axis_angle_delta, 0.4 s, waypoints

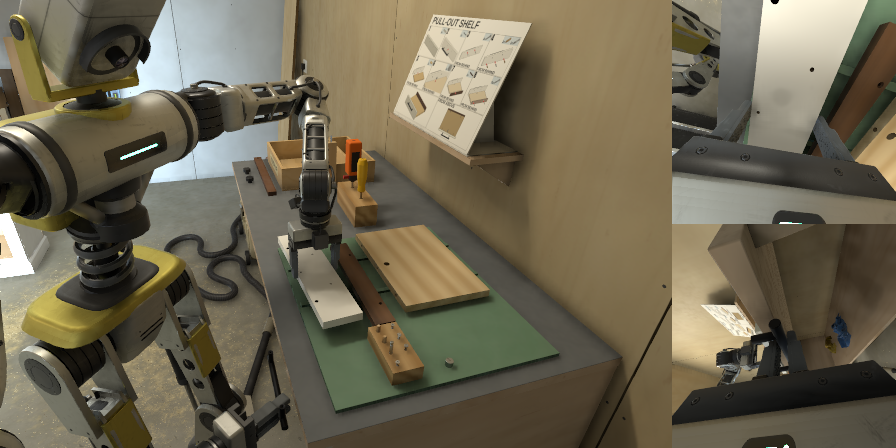R 354 -26 792, 36 93 0, 0 0 -100, 11. L 283 270 880, -1 0 -100, 73 69 0, 84. Base. Camera 615 -460 1431, -32 82 -48, 93 37 2

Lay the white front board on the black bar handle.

right position: 0.0 0.0 0.0; rotation: 0.96 0.28 -0.07 0.1; gripper: 0.0
left position: 1.4 -3.3 2.5; rotation: 0.01 -0.02 1.00 25.9; gripper: 7.4
base: 0.0 0.0 0.0
